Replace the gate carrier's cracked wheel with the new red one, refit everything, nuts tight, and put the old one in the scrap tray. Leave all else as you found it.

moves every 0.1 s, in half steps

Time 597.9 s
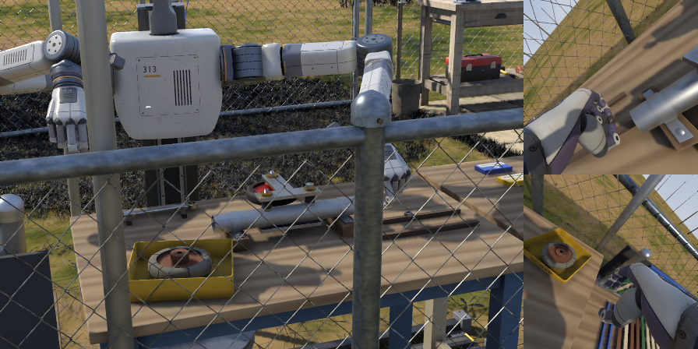C518 R409605608500600500517500401045t515517624i524576626m506577625r490540566l479539559e333578670 L567651644500600500471500596005t518467606i519440608m506456563r490458556l478458551e576581746

L497556518
L498538506
L498528502
L500518500t501491496i502510494m500499500r500499500
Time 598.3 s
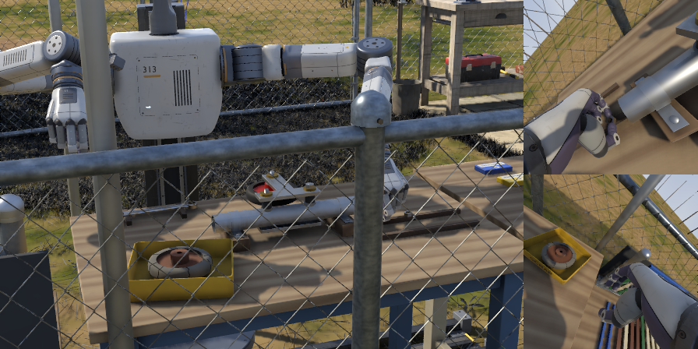C518 R409605608500600500517500401045t515517624i524576626m506577625r490540566l479539559e333578670 L567659645500600500471500596005t518467606i519440608m506456563r490458556l478458551e576584746

hold
hold
hold
Lt500495498i500505497
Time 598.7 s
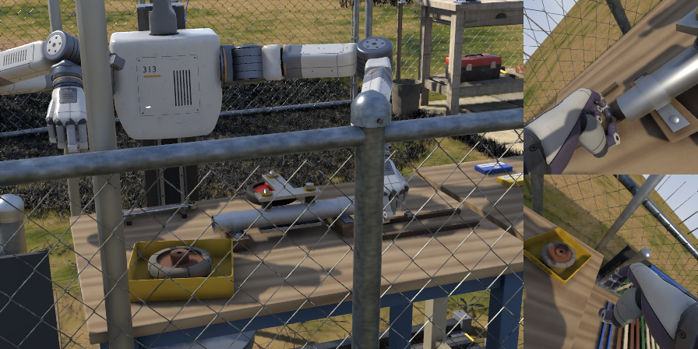C518 R409605608500600500517500401045t515517624i524576626m506577625r490540566l479539559e333578670 L567659645500600500471500596005t518467606i519440608m506455563r490457556l478458551e576584746

Lt499500500i499500500
Lt500502500i500498500
Lt500505501i500496500
hold
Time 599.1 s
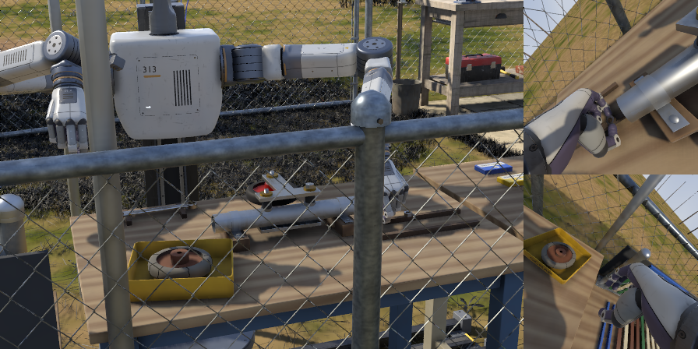C518 R409605608500600500517500401045t515517624i524576626m506577625r490540566l479539559e333578670 L567659645500600500471500596010t518471607i519437608m506455563r490457556l478458551e576584746

Lt500503500i500497500
Lt500500499i499498500m500501505r500502504l500501501
Lm500500506r500501504l501502505
Lm500500506r500502507l500502504
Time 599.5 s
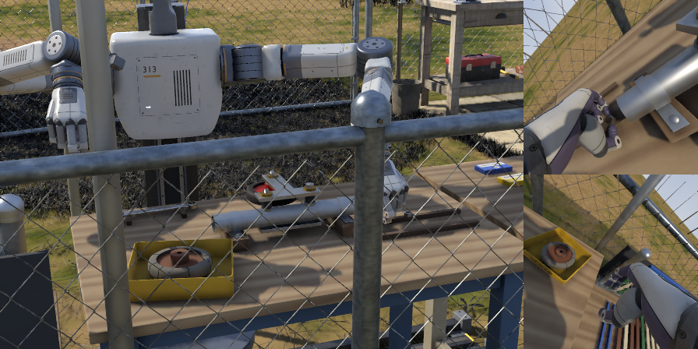C518 R409605608500600500517500401045t515517624i524576626m506577625r490540566l479539559e333578670 L567659645500600500471500596012t518472606i518434608m506455567r490459559l478460552e576584746

Lm500500506
L500502500m500501505r500501505l500501505
L500504500m500501504r500500502
Lr500500502
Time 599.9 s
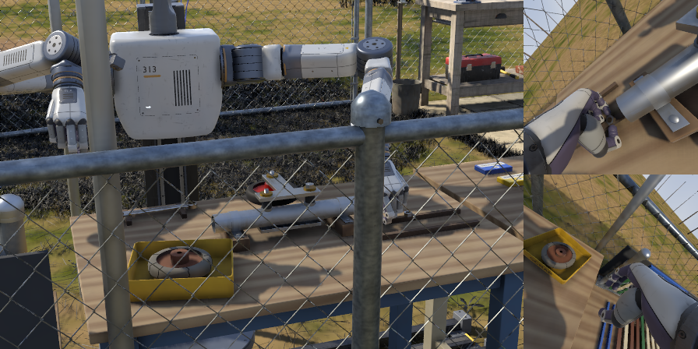C518 R409605608500600500517500401045t515517624i524576626m506577625r490540566l479539559e333578670 L567660645500600500471500596011t518472606i518434608m506456573r490460565l478461559e576584746

hold
Lr500500501
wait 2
Lt499495500i500505500
hold
Lt500496500i500505500
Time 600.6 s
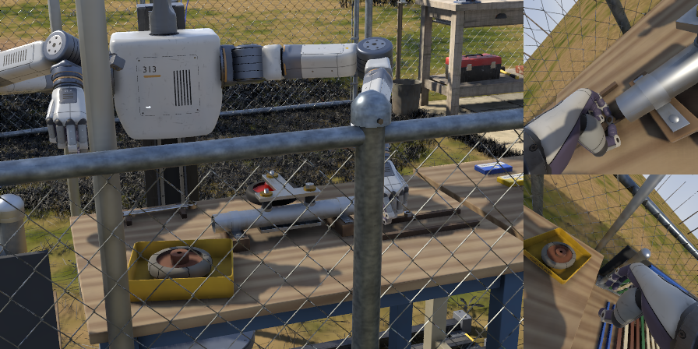C518 R409605608500600500517500401045t515517624i524576626m506577625r490540566l479539559e333578670 L567660645500600500471500596007t517468606i518437608m506456574r490460566l478461559e576584745

Li501505500
Lt501500499i501503498
Lt500496497i501506496m500500497r500500497l501499498
Lt501491496i502508495l501499497
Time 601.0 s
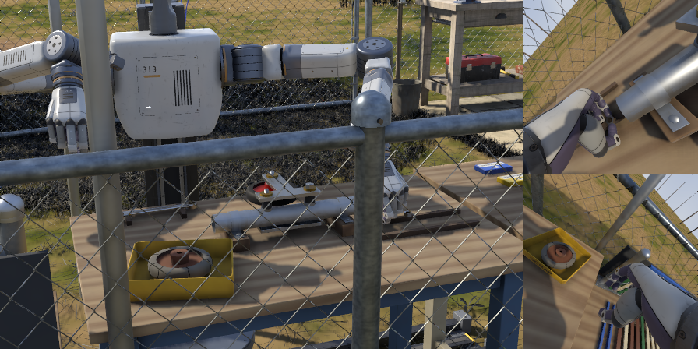C518 R409605608500600500517500401045t515517624i524576626m506577625r490540566l479539559e333578670 L567660645500600500471500596005t518468606i518440607m506456573r490460565l478461559e576584745

Li501507496m500500497r500500497
Lt501491496i501509496m500500497r500500497l501500498
Lm500500497r500500497l501500498
Lt501491496m500500497l500500498
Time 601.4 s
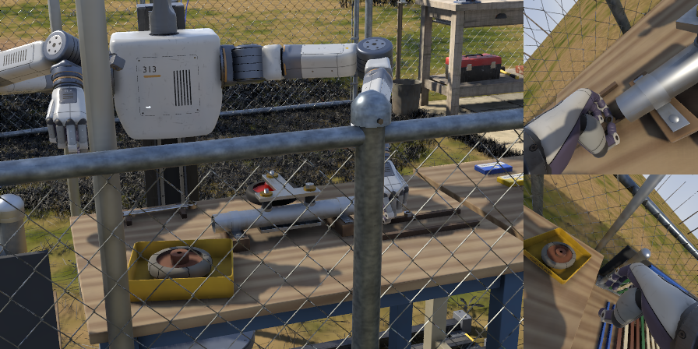C518 R409605608500600500517500401045t515517624i524576626m506577625r490540566l479539559e333578670 L567660645500600500471500596003t518467605i518440607m506456569r490460561l479461556e576584745

Li502510496m500500497r500500497l500500498
hold
L500498500m500500497r500499497l500499498
L500488500
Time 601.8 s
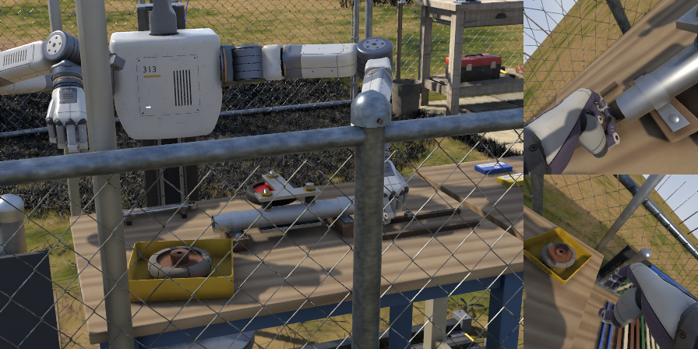C518 R409605608500600500517500401045t515517624i524576626m506577625r490540566l479539559e333578670 L567660645500600500471500596003t518466605i519440608m506456566r490460559l479460553e576584745

L500472500498500500500
L498450500498498500500m500499498r500499499l500499498
L494430498500496500500
L488402497500494500500
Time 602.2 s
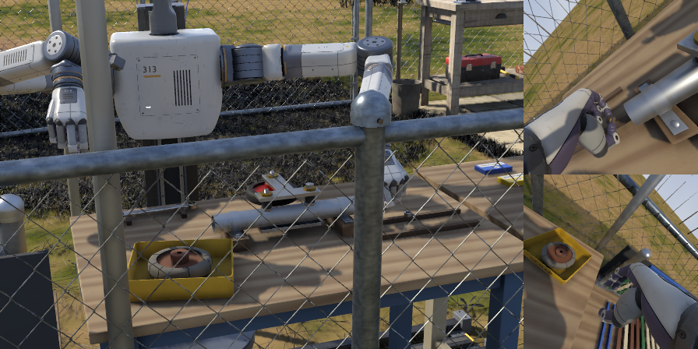C518 R409605608500600500517500401045t515517624i524576626m506577625r490540566l479539559e333578670 L567652645500600500470500595004t518466605i519440608m506455563r490459557l478459551e576583748

L476384497500488500500r499499499
L450390498502460500500
L420408498502428500500
L395438489500404500500
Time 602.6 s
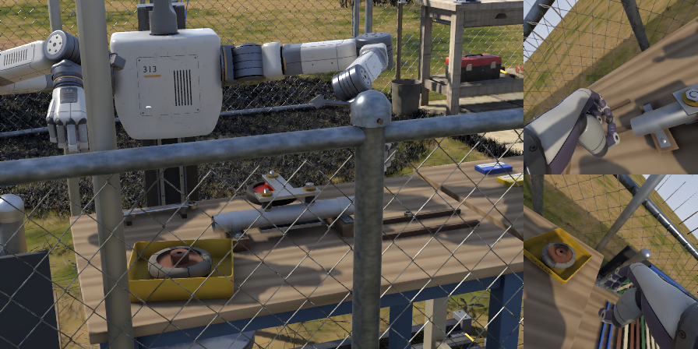C518 R409605608500600500517500401045t515517624i524576626m506577625r490540566l479539559e333578670 L558631645500600500448500585004t518466605i519440608m506455563r490458556l478459551e575578744

L383460482500394500500
L374478472502388500500e419444326
L366490464502384500500e389448313
L364498459502384500500e357438323
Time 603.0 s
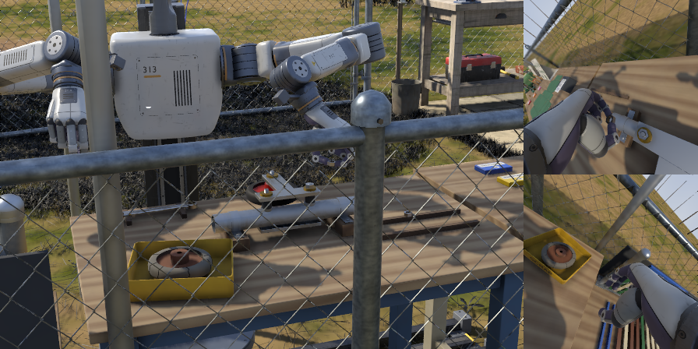C518 R409605608500600500517500401045t515517624i524576626m506577625r490540566l479539559e333578670 L536625641499600499405499530004t518466605i519440608m506455563r490458556l478459551e562568715

L360500457502382500500e328430340
L368498456502384498500e318436373
L374498460502390498500e323466399
L400508469500412500500e364496429
